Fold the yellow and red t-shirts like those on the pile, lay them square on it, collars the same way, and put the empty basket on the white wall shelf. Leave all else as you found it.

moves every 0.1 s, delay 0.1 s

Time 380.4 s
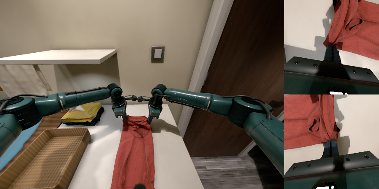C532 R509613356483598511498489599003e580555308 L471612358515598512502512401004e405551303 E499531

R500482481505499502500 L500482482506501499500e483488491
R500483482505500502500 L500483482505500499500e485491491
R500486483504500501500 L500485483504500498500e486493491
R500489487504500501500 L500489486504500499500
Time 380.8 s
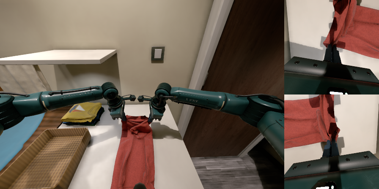C532 R509605349480596519498480598003e587552305 L471605350517596520502520402004e398547299 E499531

R500491490 L499492490503500499500
R500495495 L500496494
hold
hold
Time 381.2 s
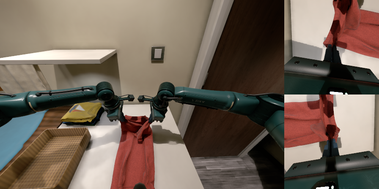C532 R509601344479595522499477597003e590550304 L471601345519595524502524403004e394545297 E499531

R500501500501499500500
hold
hold
hold
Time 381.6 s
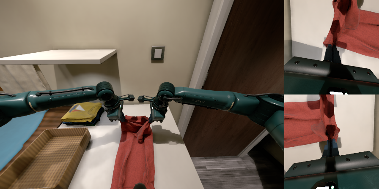C532 R508601344479595523498476597003e590550304 L471601345519595524502524403004e394545297 E499531

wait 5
B497500500
B486500500
B471500500
B456501500
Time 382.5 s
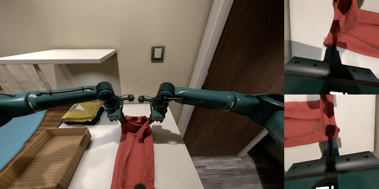C532 R509601344479595522498477597003e590550303 L471601345519595524502524403004e394545296 E499531

B447501500
R500499499 B442502500
B444502500
B450501500
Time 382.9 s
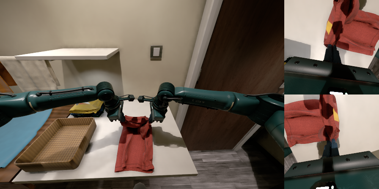C532 R508601344479595523498476597003e590550304 L471601345519595524502524403004e394545297 E499531

B463500500
B478500499
hold
hold
